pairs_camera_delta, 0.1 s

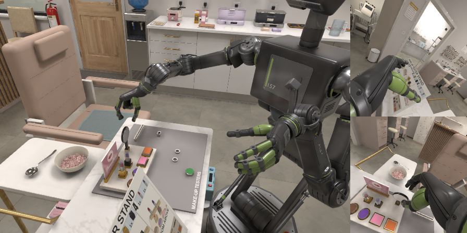R -195 4 941, -15 95 27, -98 -18 12, 39, tips 15 20 125, 24 74 126, 6 74 126, -10 40 66, -21 40 59. L 143 70 546, -96 21 17, 7 -41 91, 96, tips 15 12 123, 21 -106 124, 4 -106 125, -13 -107 122, -28 -104 102. Base. Camera 738, 2 -83 -56

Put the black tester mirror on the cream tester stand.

R: position x=+36 y=-18 z=+4 rotation rx=+0.0 ry=+0.0 rz=-0.2 grip=+12 thumb thumb_x=+0 thumb_y=-6 thumb_z=+0 index index_x=+0 index_y=+6 index_z=+0 middle middle_x=+0 middle_y=+6 middle_z=+0 ring ring_x=+0 ring_y=+0 ring_z=+0 little little_x=+0 little_y=+0 little_z=+0 | L: position x=+1 y=-1 z=+0 rotation rx=+0.0 ry=+0.0 rz=+0.1 | base forward=+0 left=+0 turn_left=+0.0
